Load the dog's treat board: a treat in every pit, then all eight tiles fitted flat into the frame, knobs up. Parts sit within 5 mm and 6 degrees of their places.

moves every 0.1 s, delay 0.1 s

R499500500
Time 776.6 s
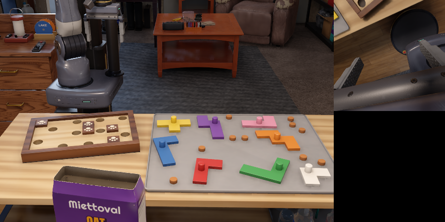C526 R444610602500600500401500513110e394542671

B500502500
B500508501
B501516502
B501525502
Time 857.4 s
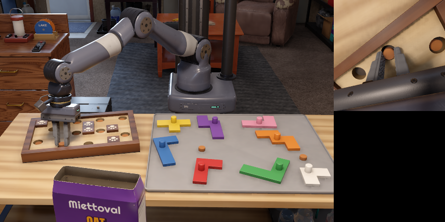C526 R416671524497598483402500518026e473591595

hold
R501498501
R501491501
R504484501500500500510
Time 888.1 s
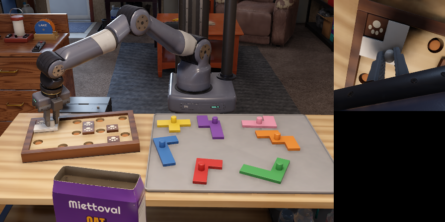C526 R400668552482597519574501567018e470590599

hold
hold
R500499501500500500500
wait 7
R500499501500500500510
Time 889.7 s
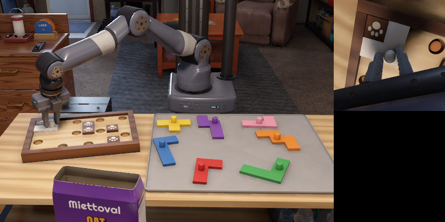C526 R400668552483597519574500567027e469590599

R503484500500499501509
R519481492499498501500
R538483483499496499500
R552489476499492498500
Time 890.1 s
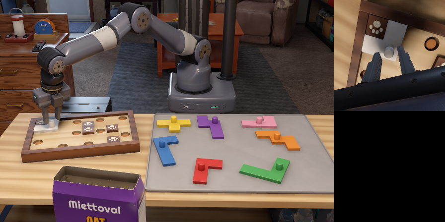C526 R405662549482597517573501569036e475583599

R558496473498487497500
R559499473497485497500
R559500473497485497500
R558500473498486496500
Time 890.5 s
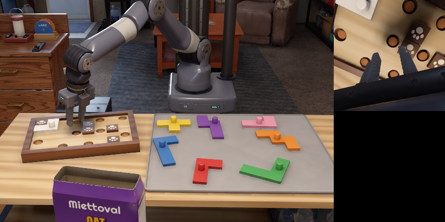C526 R430660538482598511558501581036e488574597

R559499472498486496500
R559499472498485496500
R558500474499485496500
R560500473499485496500
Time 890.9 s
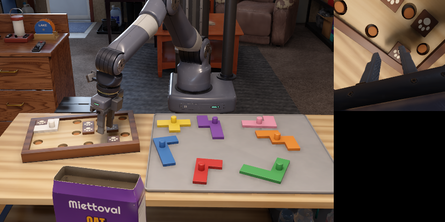C526 R456660525486599505539500592036e500571594

R560499472498485496500
R558498473498486496500
R559499473499486495500
R559499473500485495500
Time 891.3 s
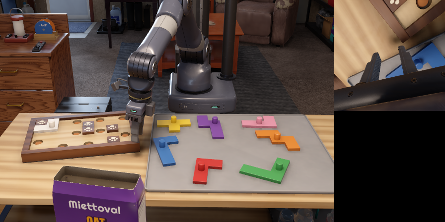C526 R482660513491600501518501598036e510572589

R558500474500485496500
R558500474499486496500
R556501475500487496500
R548504479500489497500
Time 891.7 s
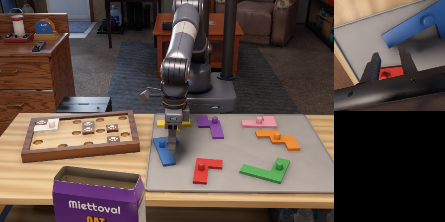C526 R508660501497600500496500600036e520579582

R539509483500492497500
R524510489
R511510495
R503505500499500500500
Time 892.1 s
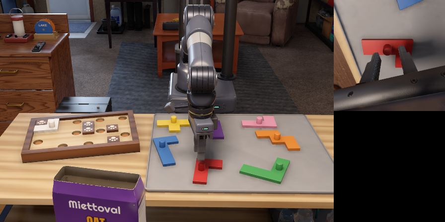C526 R523664494500600500486500599036e525586577

R500501501
hold
hold
R499503500
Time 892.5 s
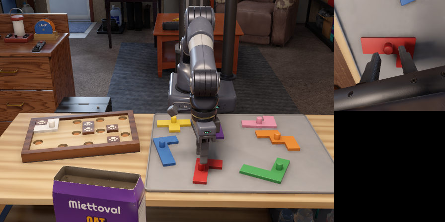C526 R523665494499600500486500599036e526585577

R499508499
R499514499
R500517500
R500514501
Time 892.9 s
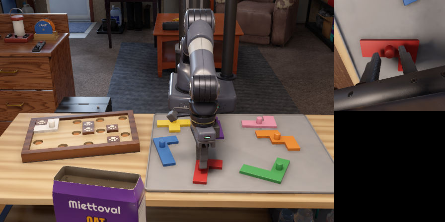C526 R523671494500600500486500599036e526588576

R500508501
hold
R499501501
R499500501500500500464
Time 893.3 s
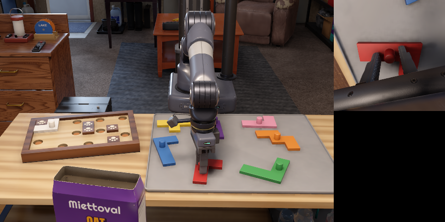C526 R523673494500600500486500599036e525589575

hold
hold
R500499501
hold
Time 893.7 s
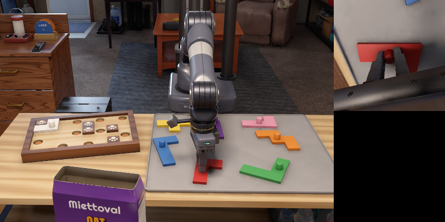C526 R523674494499600500486500599019e525589575

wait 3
R500491501
R499480502
R494466507500501499500
R486458514500504499500
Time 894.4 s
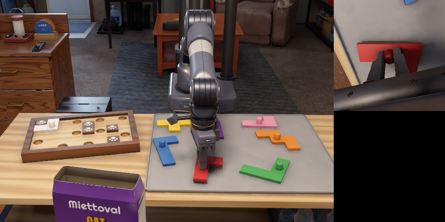C526 R523668494500600500486500599019e525585577

R474468528500512500500
R463483540500519500500
R457494545500522500500
R456498545500523500500
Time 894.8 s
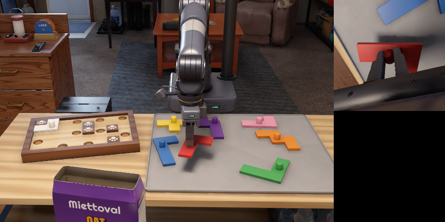C526 R510657507500600499507501600019e518569590

R455499546501524500500
R456499546501524500500
R456499546500523501500
R457499546500523501500
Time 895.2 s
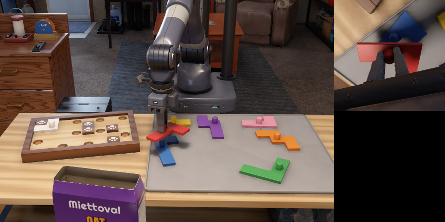C526 R491657527500600499542501591019e511560603

R456499547501524500500
R457500545501523500500
R456500545500523501500
R456499546500524501500
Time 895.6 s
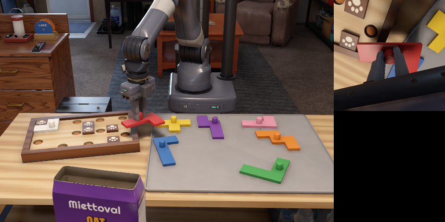C526 R471657547500600500571500570019e504555614

R457499544500521500500
R459502542500517500500
R466511535500510500500
R477519524
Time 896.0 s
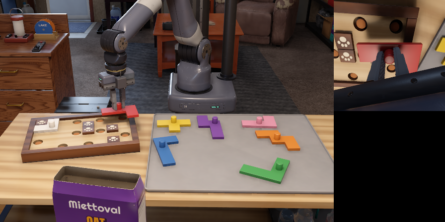C526 R452657565500600499589501546019e498553622

R488520512501500501500
R497514504
R500507501
hold
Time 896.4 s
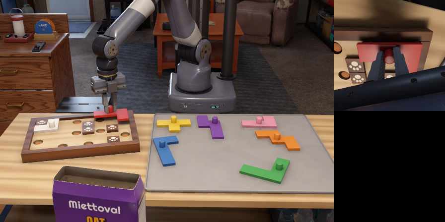C526 R448665570499600500589501546019e495555620

R500499500
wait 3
R501500500
R502500499
hold
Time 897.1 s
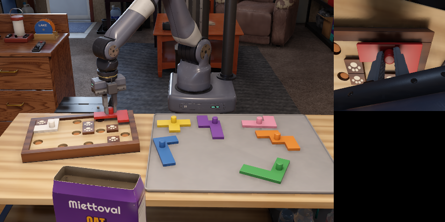C526 R448665570499600500589501546019e495555620

hold
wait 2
R499499499
R499500499
R500503500
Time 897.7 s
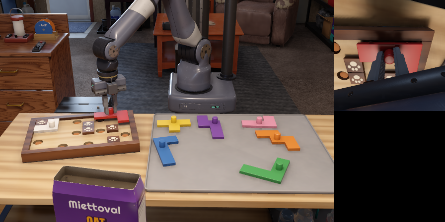C526 R448665569499600500589501546019e495555620

R500505501
R501505501
R501505501
R501505502
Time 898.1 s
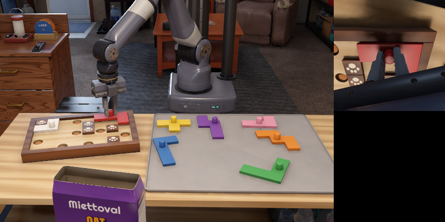C526 R448668569499600500589501546019e494556619

hold
hold
hold
R501500500500501500510
R501500500500501500508
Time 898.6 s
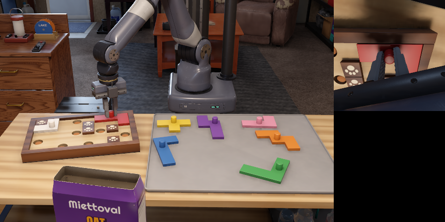C526 R448669570499600500589500545021e494556619

hold
hold
R500495501499500500509
R500486501
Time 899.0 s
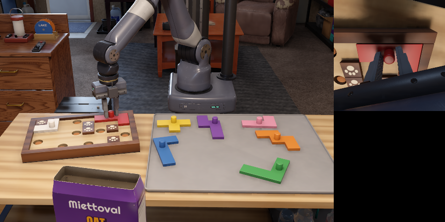C526 R448668570499600500589501545027e494556619

R508480493500498500500
R522478479500496500500
R536482466500492500500
R544491459500486500500
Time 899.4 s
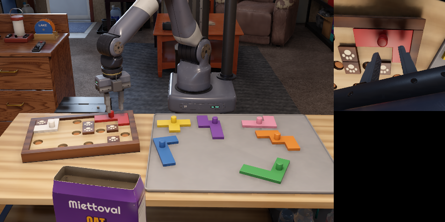C526 R457659561499600499586501551036e500554619

R546498457500482500500
R548500455500481500500
R547500456500481499500
R547501456500481499500
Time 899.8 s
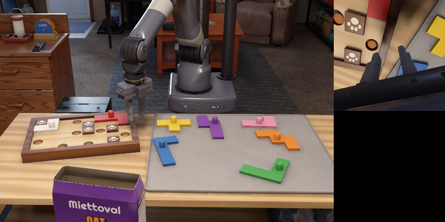C526 R478659542499600500569501573036e507556609

R542505460500483499500
R536509466499487499500
R524512477499493500500
R513512488500497500500
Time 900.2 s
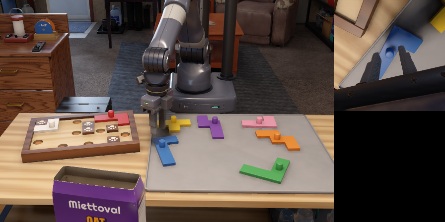C526 R494663527500600500553500585036e513562599

R505510496
hold
hold
hold
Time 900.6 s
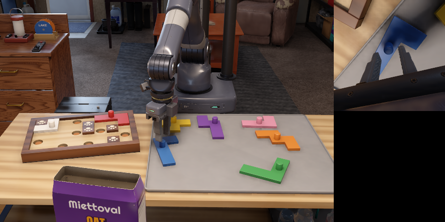C526 R495666526500600500553500585036e513564597

hold
hold
R499499501
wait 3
R499508501
R499516500
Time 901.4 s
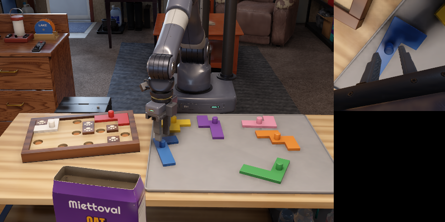C526 R495667526500600500553500585036e513564597

R499518500
R500515501499500500500
R500508502
R500502501
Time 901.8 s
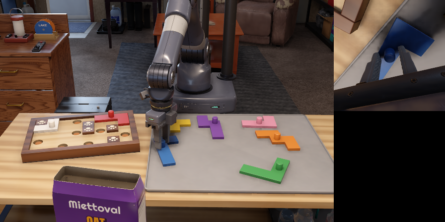C526 R494673526500600499553501585036e512566595

hold
R500499501500500500464
R500499501
hold
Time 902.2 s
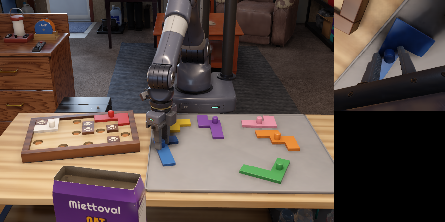C526 R494673526500600499553501585024e512566595

hold
hold
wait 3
R500492501
R499483501
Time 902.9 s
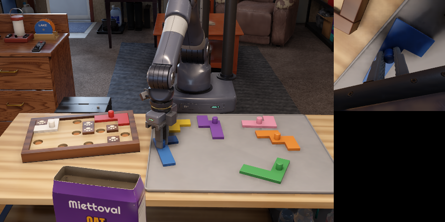C526 R494673526500600500553500585019e512566595

R496469503
R489459506
R473465513500501500500
R458479519500502500500
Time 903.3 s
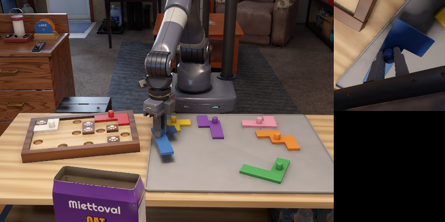C526 R491659527500600499553501585019e511561602

R449489522500502500500
R446496524500502500500
R446499524500502500500
R447500523500502501500
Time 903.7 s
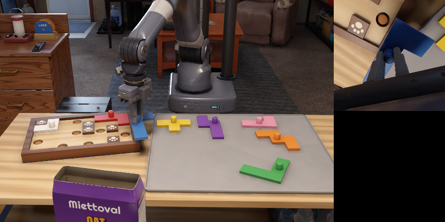C526 R469656537500600499556500583019e502560607

R447501523500502501500
R450503522
R462511517
R475518512
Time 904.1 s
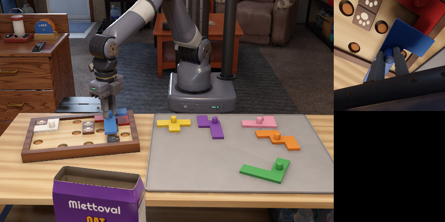C526 R446657546500600499557501582019e492563609

R488518506
R496513502
R500506500
R501501500
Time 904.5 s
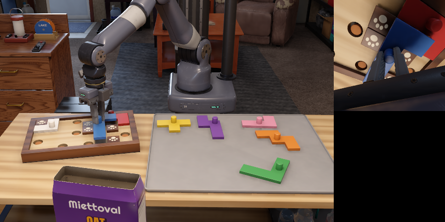C526 R441664548500600499557501582019e489565607

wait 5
R501499500
hold
R501499501
hold
